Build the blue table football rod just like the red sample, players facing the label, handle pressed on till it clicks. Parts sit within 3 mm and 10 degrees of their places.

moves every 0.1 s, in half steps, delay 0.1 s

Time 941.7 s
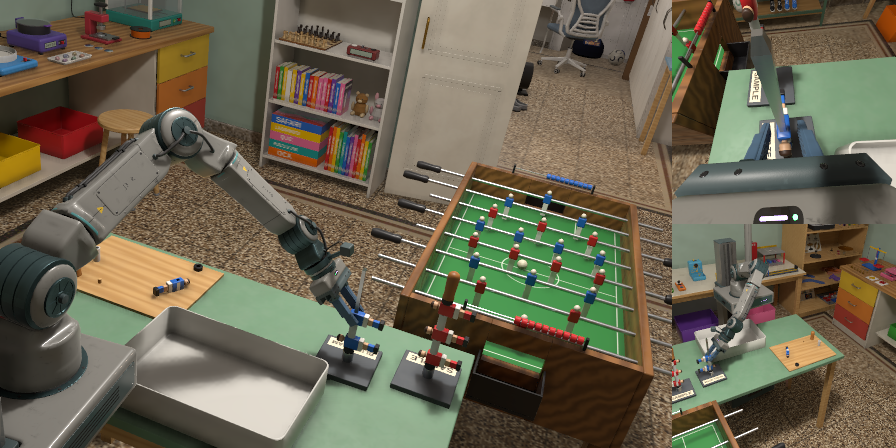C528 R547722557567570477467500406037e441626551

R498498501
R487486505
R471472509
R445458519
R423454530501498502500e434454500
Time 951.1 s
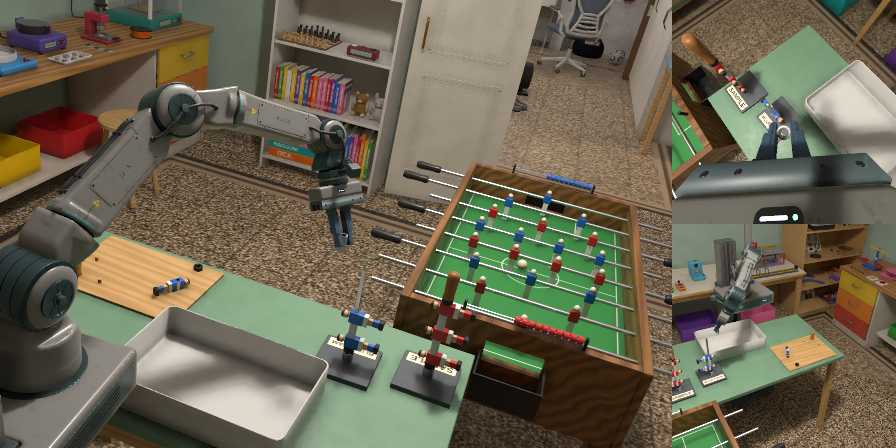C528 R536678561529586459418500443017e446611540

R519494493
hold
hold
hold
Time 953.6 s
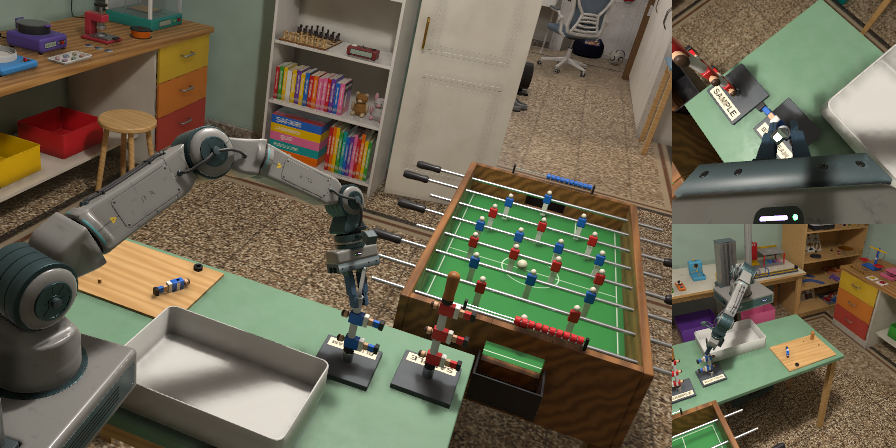C528 R547714556527587459417500444017e458630543

hold
hold
R500500500500500500520
hold
hold
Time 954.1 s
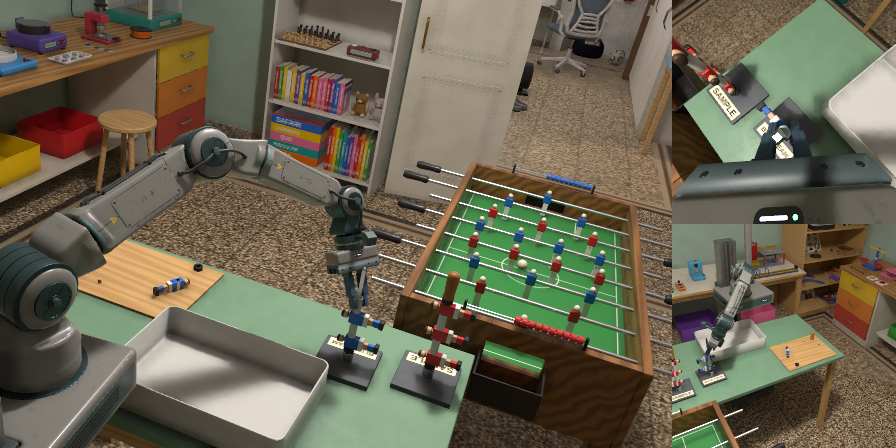C528 R547714556527587459417500444037e458630543

hold
R498498501
R494484507
R487468516
R471450530500506500500
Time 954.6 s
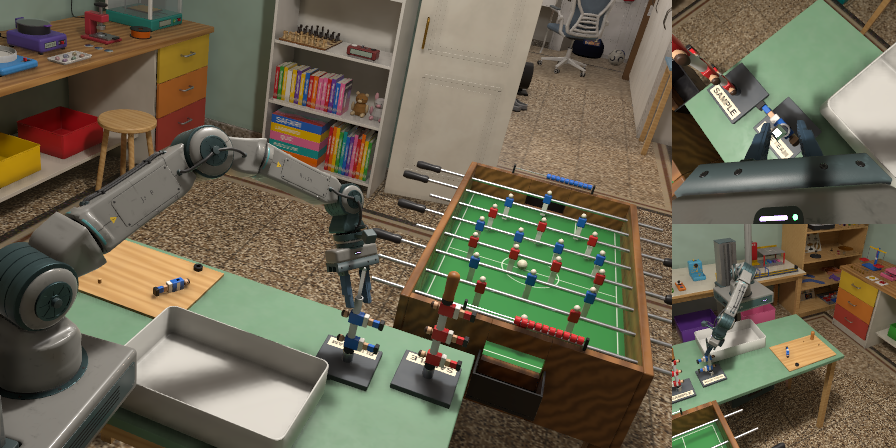C528 R546711558527587459417500444037e456628543

R451448540501512502500
R428474547501522502500
R410510543500532500500
R403530542500538500500
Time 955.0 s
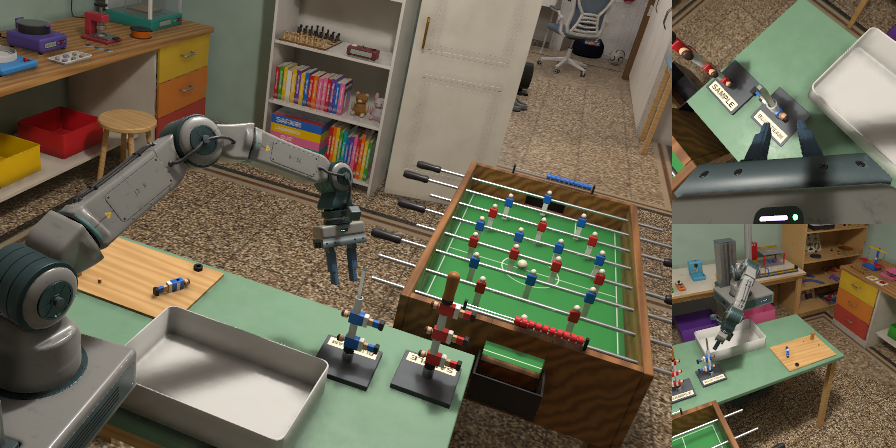C528 R532705567521587456410500457037e450626547

R402532540498540501500e461522532
R404532539498538501500e462524530
R403534542500538500500e466522528
R403534542501538502500e466520522
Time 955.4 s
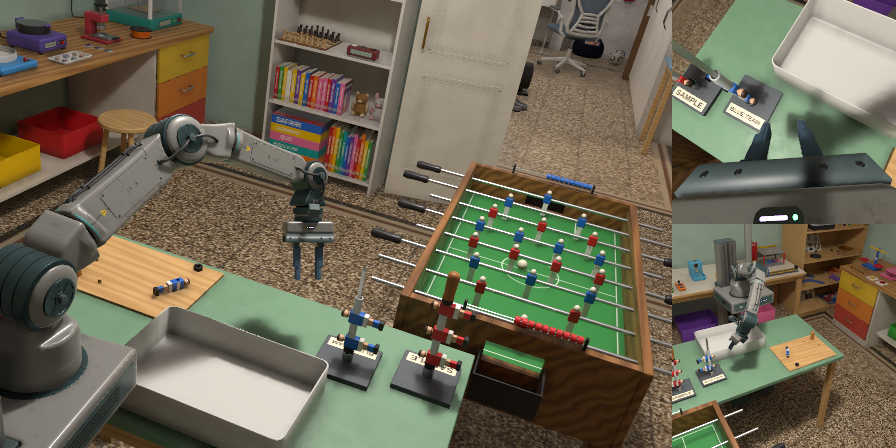C528 R512712575509587452401501484037e442630553

R402532540501538502500
R403532542501538502500
R403532542501538502500
R403532542499538503500
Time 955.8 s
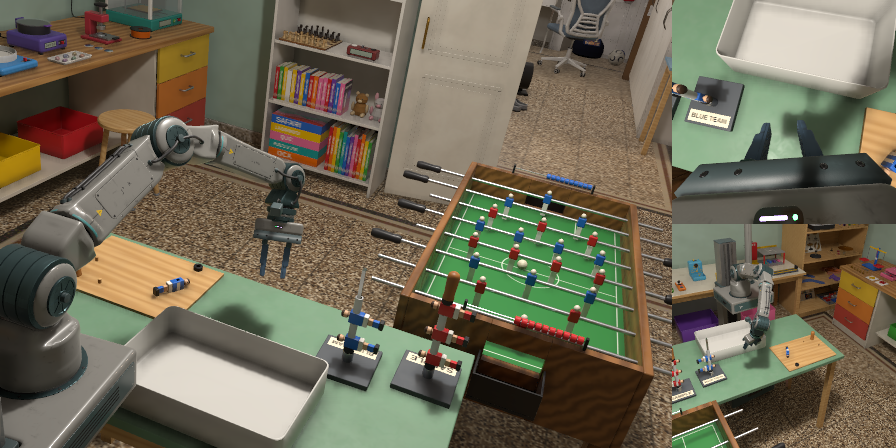C528 R491719584495587451401500511037e435633557

R403532544499538503500
R401532544500538500500
R403532544500540500500
R403532544501538502500
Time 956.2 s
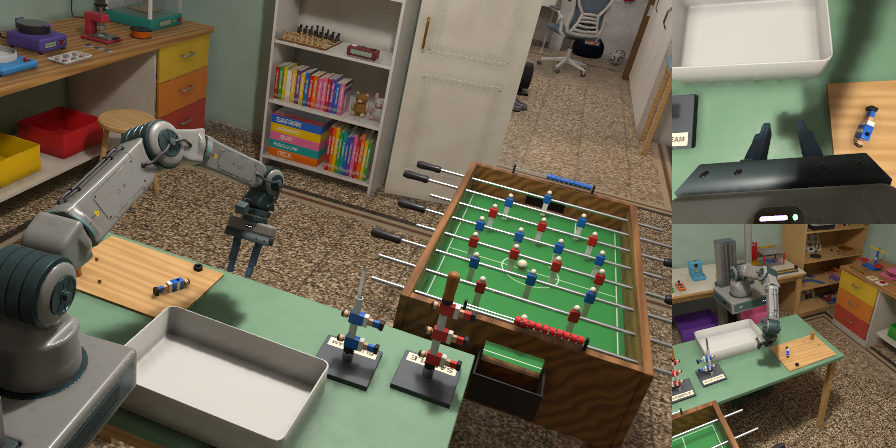C528 R471725593482587454407501538037e429637560

R403532544501538502500e466516513
R401532544501538502500e462516513
R403530544500538500500
R410530543500536500500
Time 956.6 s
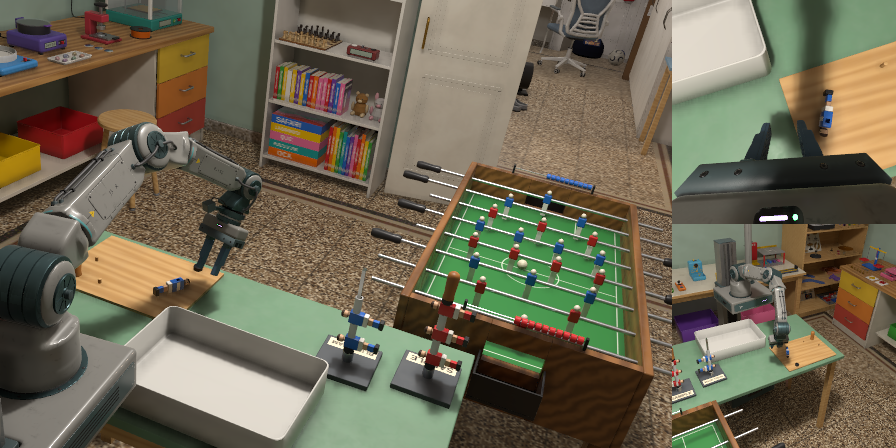C528 R451732602470587461421501561037e422640563

R416528539501534502500
R436522529501526502500
R460512520501516502500
R483504511500508500500
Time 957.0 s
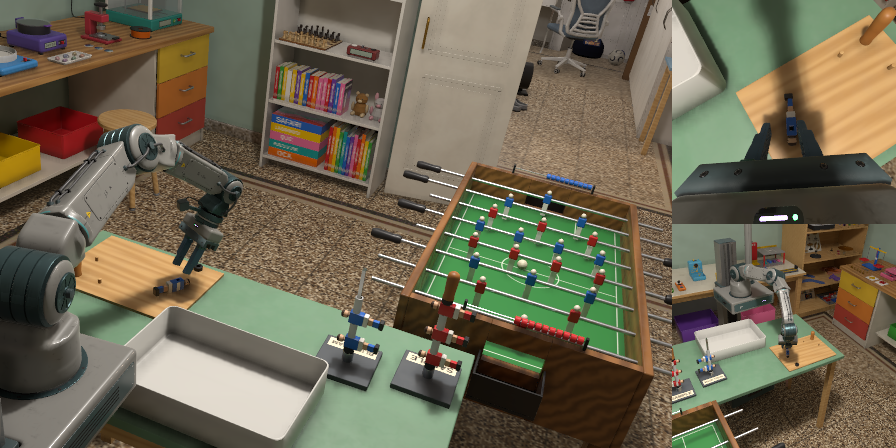C528 R438737609463587467434500575037e418642564

R495502504
hold
hold
hold
R499514498
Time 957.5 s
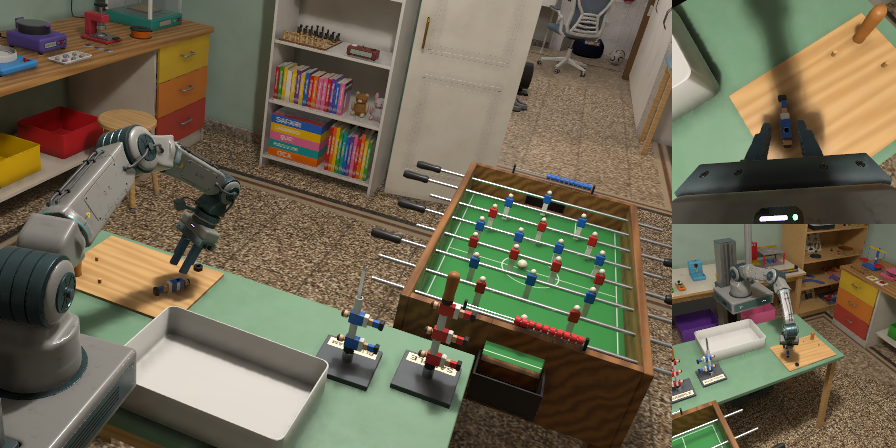C528 R437737609463587467435500576037e418642564

R497532499503500501500
R496552500
R496560500
R497552499
